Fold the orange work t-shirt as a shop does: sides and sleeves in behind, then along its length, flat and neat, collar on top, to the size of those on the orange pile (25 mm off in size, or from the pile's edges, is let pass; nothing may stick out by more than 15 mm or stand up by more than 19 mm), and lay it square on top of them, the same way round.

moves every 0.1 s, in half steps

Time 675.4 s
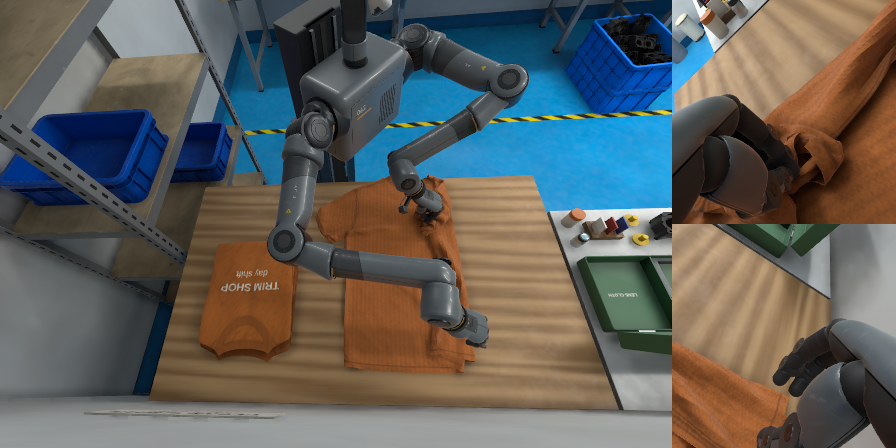C561 R560704286493600502597507475040t517519624i526575625m506575624r485575621e458660327 L555727379491600500401491508000t517448618i524444624m506441625r487448621e600642430

hold
hold
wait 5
L496500504
L490502507503500500500
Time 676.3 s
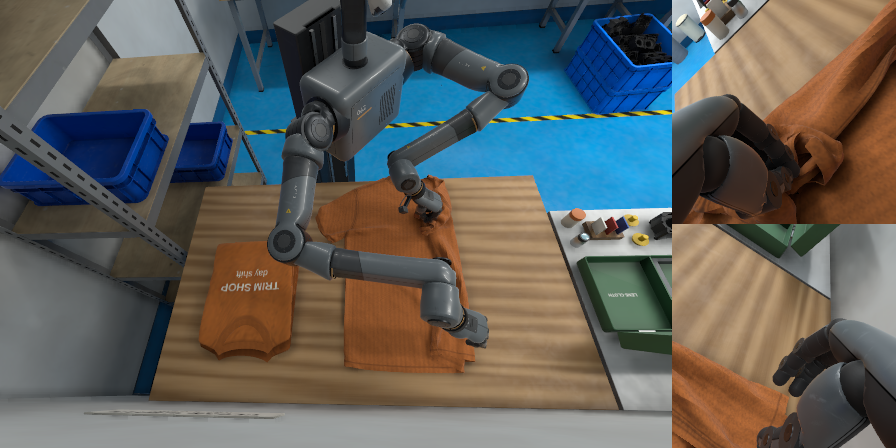C561 R560704286493600502597507475040t517519624i526575625m506575624r485575621e458660327 L555727379492600500401492508000t517448618i524444624m506441625r487448621e600642430

L487502509
L485502511e493500493
L485502511e493500493
L487502509e495502494
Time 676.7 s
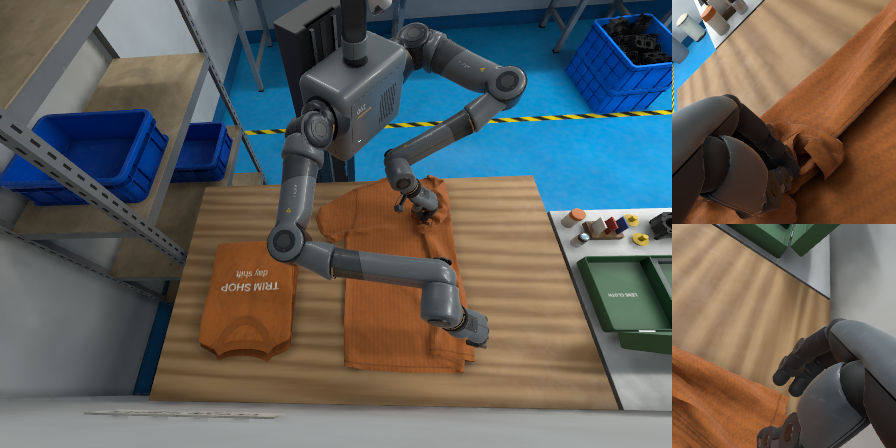C561 R560703286494600502597507475040t517519624i526575625m506575624r485575621e458660327 L552728381492600501401492508000t517448618i524444624m506441625r487448621e599642428

Le497502497
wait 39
Lm500515493
hold
hold
hold
Li498522490
hold
Lt505478486
Lt505477486i498522489r500501500
hold
hold
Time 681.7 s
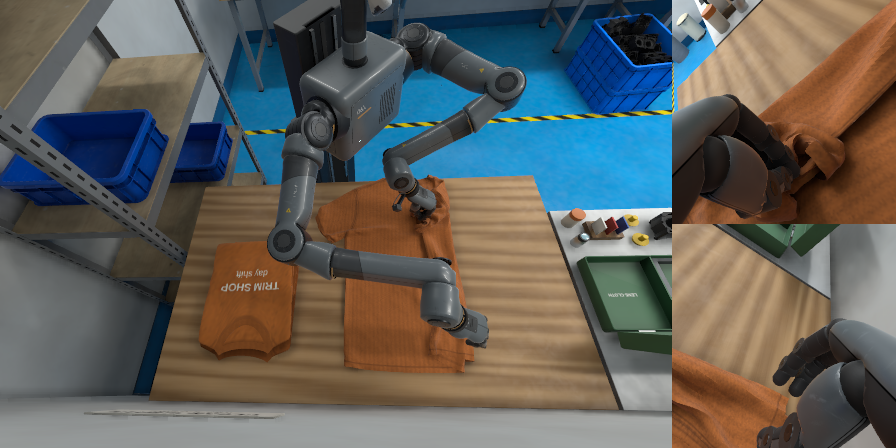C561 R560704286493600502597507475040t517519624i526575625m506575624r485575621e458660327 L551728382492600501401491508000t517448618i524444624m506441626r487449621e599643428

hold
hold
hold
hold
Lm500516492
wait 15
L499504501499500501500
L497510500
L494510500t503486493i499516493m500512494r500498500
L492506497t501503502i500506498m500506497r500495500
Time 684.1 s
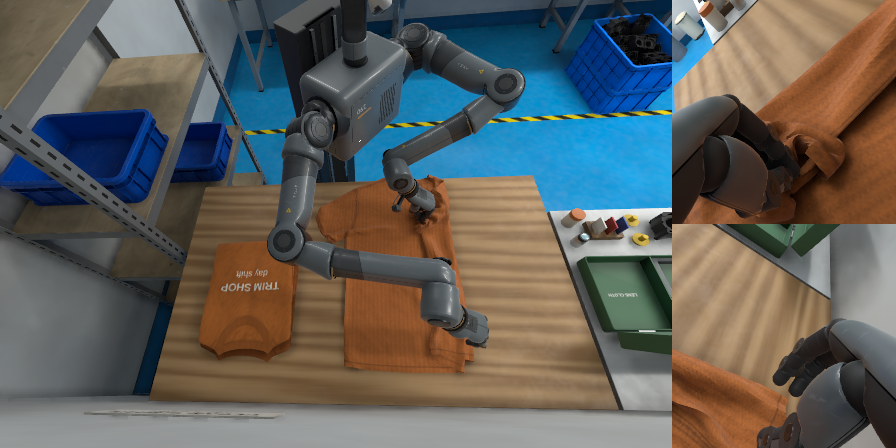C561 R560704286493600502597507475040t517519624i526575625m506575624r485575621e458660327 L551729382491600501401491508000t517448618i524444624m506441626r487449621e598644428

L489504497t500521505i501493500m500496498r499492500
L487500498t499518506i500499500m500501499
L487496501t499524505i501494500m500494499r499491500
L486488502t500509501i500497500m500498500r500495500
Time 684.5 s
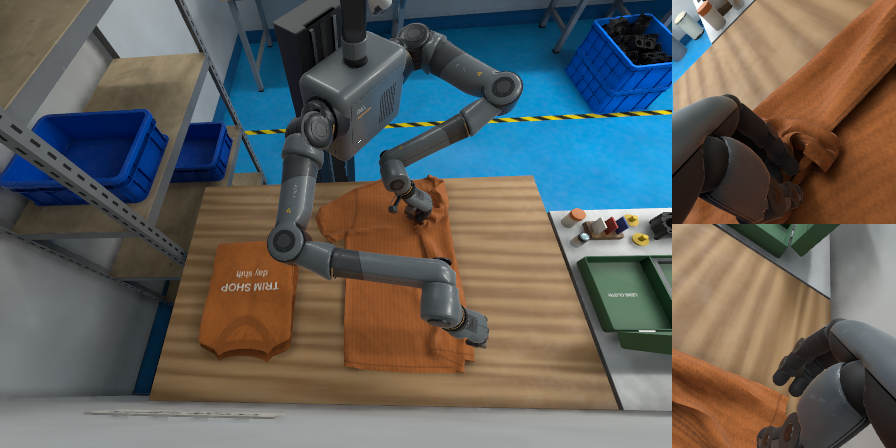C561 R560704286493600502597507475040t517519624i526575625m506575624r485575621e458660327 L548729381491600501401491508010t517467624i525440625m506439625r486440621e597645426

L481472503500504500500t500508500i501492500m500493500r499492500
L477456505500510500500t500499499i500498500m500499500r500498500
L471438507499516499500t500504500i501494500m500494500r499494500
Re501500499 L466428510499522496500t500502500i500498500m500498500r500498500e492456491
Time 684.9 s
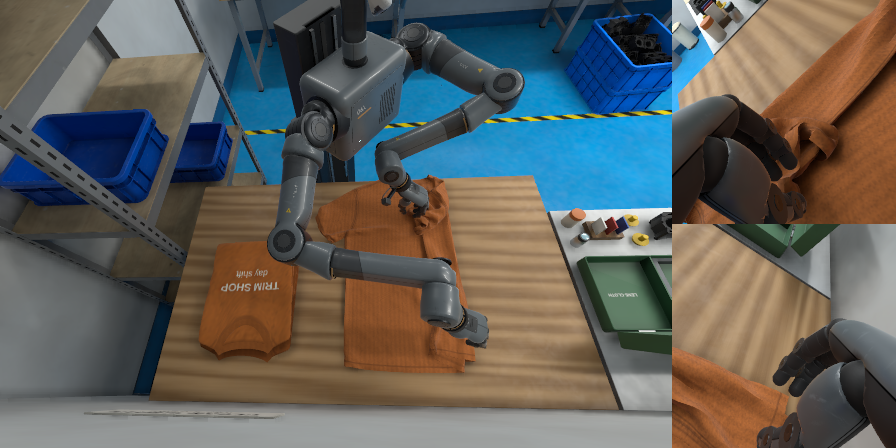C561 R560704286493600502597507475040t517519624i526575625m506575624r485575621e458660327 L542720382491600501402491515021t517472623i525434625m506434624r486434621e596641425

L464426514500528494500t500507500i501493500m500493500r499493500
L467434517499526496500
L481462512500516497500
L493488504
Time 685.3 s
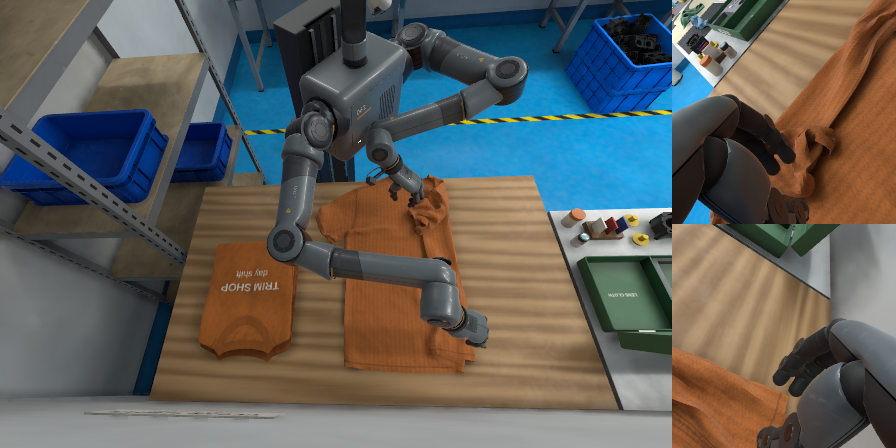C561 R560703286494600502597507475040t517519624i526575625m506575624r485575621e458660327 L536707385495600501405495532034t517479623i526428625m506428625r485427621e595633424

hold
hold
L506508500499494499500t500501500i500499500m500499500r500499500
L510518502499486499500t500503500i500498500m500497500r500498500
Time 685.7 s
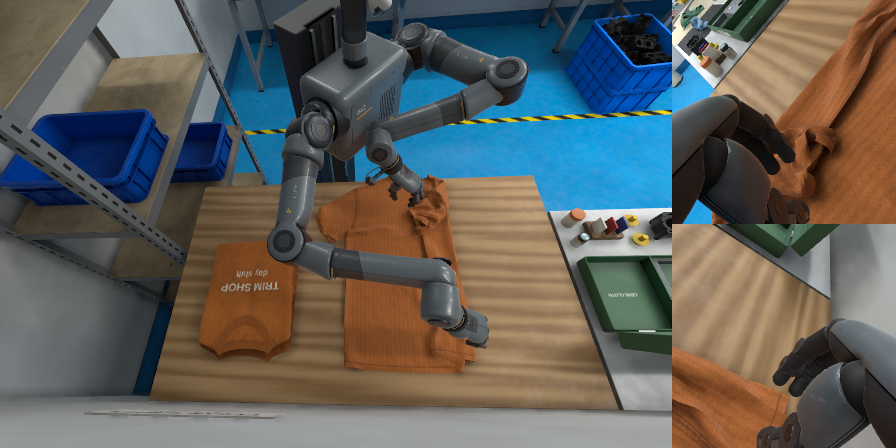C561 R560704286493600502597507475040t517519624i526575625m506575624r485575621e458660327 L536707385495600502405495532035t517479623i526427625m506427625r485427621e594633424

L513526502499482499500
L514532501499482499500i500498500r500498500
L513538499500482497500m500499500
L511540500499482496500t500501500
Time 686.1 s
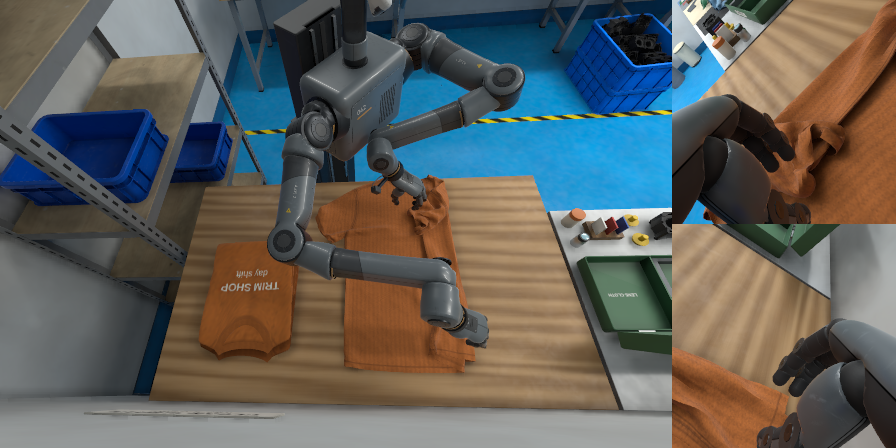C561 R560704286493600502597507475040t517519624i526575625m506575624r485575621e458660327 L539713385496600500402496519040t517482623i526425625m506424625r485425621e594638423

L510540502499484496500
L510540502500486497500
L508536500500488497500e490516493
L506532500499492499500
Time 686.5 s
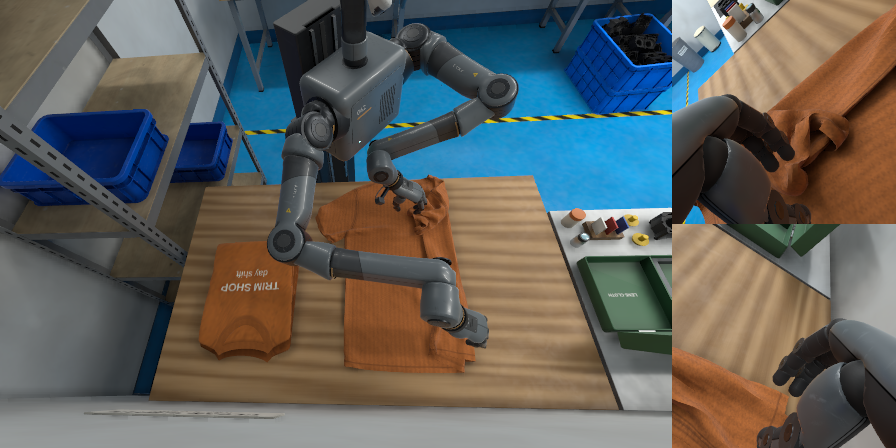C561 R560704286493600502597507475040t517519624i526575625m506575624r485575621e458660327 L542723385499600500400499506041t516482623i526424625m506424625r485424621e592643421

L501528499
L500524500
L501518501
L500514500
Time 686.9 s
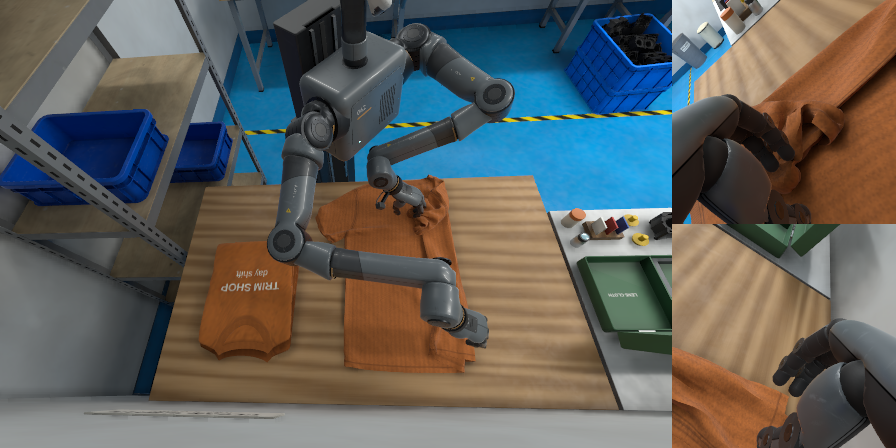C561 R560704286493600502597507475040t517519624i526575625m506575624r485575621e458660327 L542728385500600500400500505041t516482623i526424625m506424625r485424621e591645421

L500508500
L499504501
hold
hold
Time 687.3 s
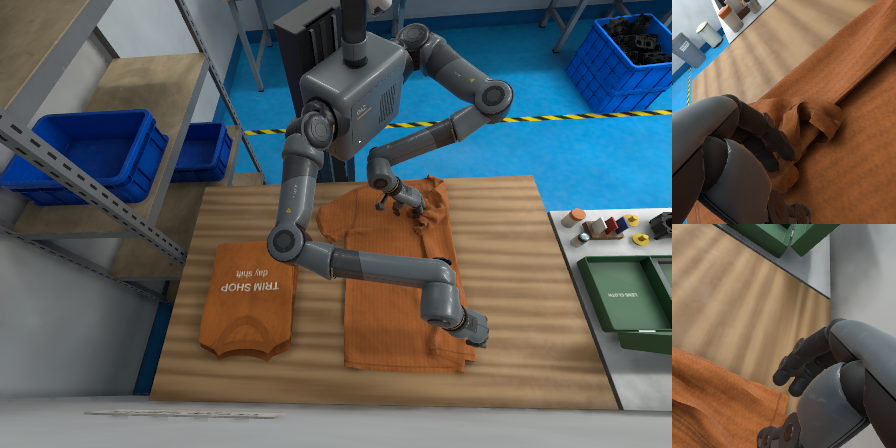C561 R560704286493600502597507475040t517519624i526575625m506575624r485575621e458660327 L542730385500600499400500505041t516482623i526424625m506424625r485424621e590646421

hold
L499504501500498492500e493526498
L497508503499498484500e486548497
L497508503499500487500e487540498
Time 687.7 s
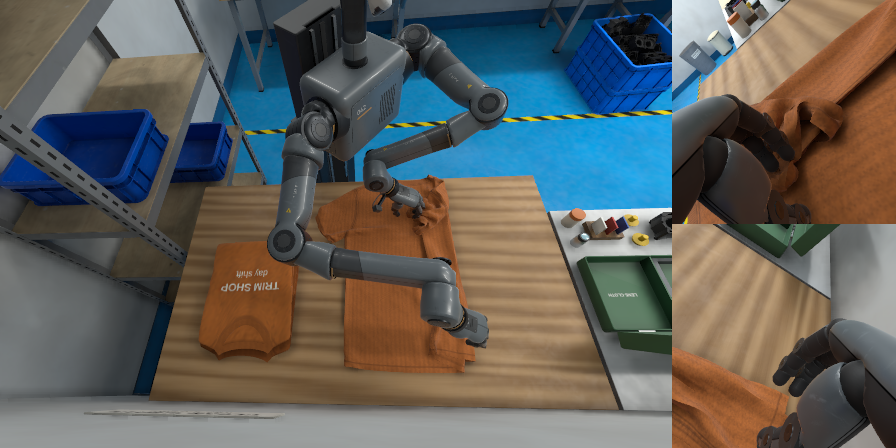C561 R560704286493600502597507475040t517519624i526575625m506575624r485575621e458660327 L542731386507600500400507504041t516482623i526424625m506424625r485424621e589651420

L500506500500500492500t500498500i500502500m500502500r500502500e494522500
L503502500t501494500i500503500r501506500
L504502502t500498500i500502500m500502500r500502500
L506500500t500496500i500502500r500505500
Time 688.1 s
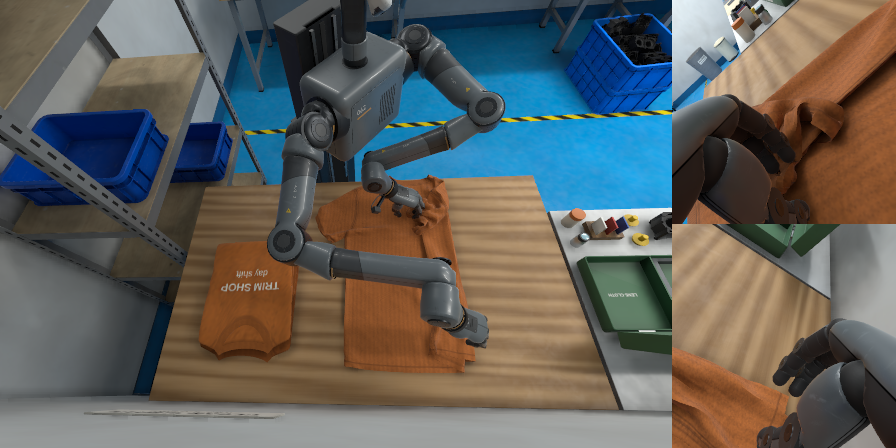C561 R560704286494600502597507475040t517519624i526575625m506575624r485575621e458660327 L542731386509600500400509504036t517479623i526427625m506426624r485428621e588654420

Lt501486497i499508499m500505499r500504500
L504500502t500496500i500504500m500505500r500503500
L506500500t500495499i500504499m500503499r500503500
L506500500t501485496i499509498m500506499r500504500
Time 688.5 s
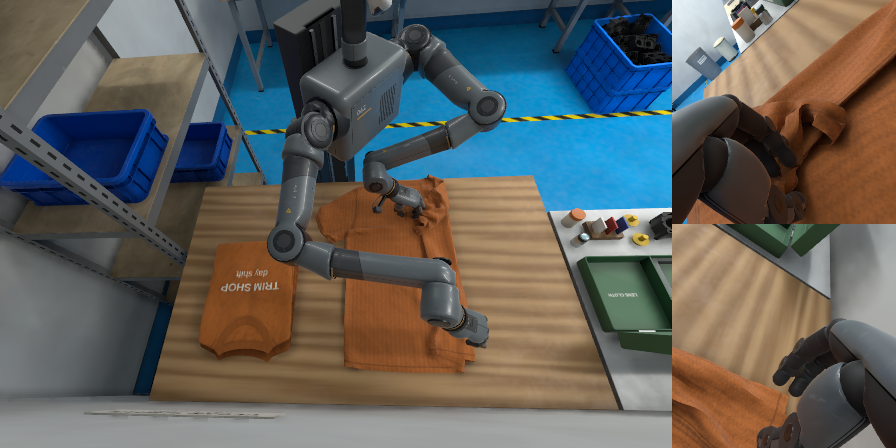C561 R560704286494600502597507475040t517519624i526575625m506575624r485575621e458660327 L543731386509600500400509504022t517471622i525433624m506431624r486432621e589654421

Lt500500501i500503501m500503501r500505500
L504500502t500502502i500501501m500503501
L506500500t499505503i500501501m500503501r500504500
Lt500500501i500503500m500505500
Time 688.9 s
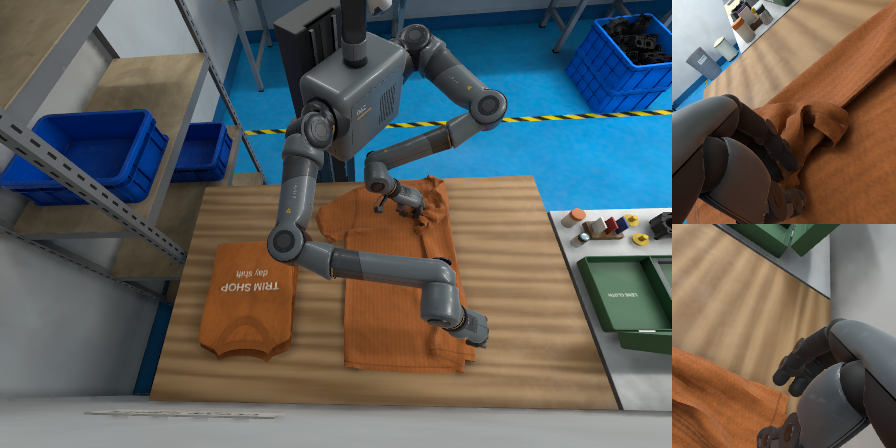C561 R560704286494600502597507475040t517519624i526575625m506575624r485575621e458660327 L544731386509600500400509504016t517469624i525437624m506436625r486437621e590653421

L504502499t501490497i499506499m500503499r500504500
L506502500t500498500i500501500m500502500
L504500502t499497500i500503500m500505500r500505500
L503500500i500503501m500504501r500505500
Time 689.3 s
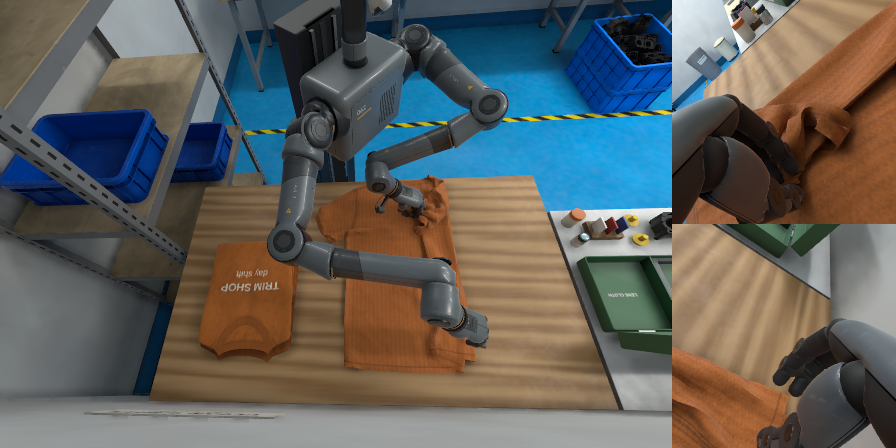C561 R560704286493600502597507475040t517519624i526575625m506575624r485575621e458660327 L545732386509600500400509504009t517465623i525440624m506439624r486441621e590653422

L504500499t500497500m500505500r500506500
Lt500496500i500505500m500505500r501506500
Li499506500m500506500r501506500
Lt500496500i499506500m500505500r501506500
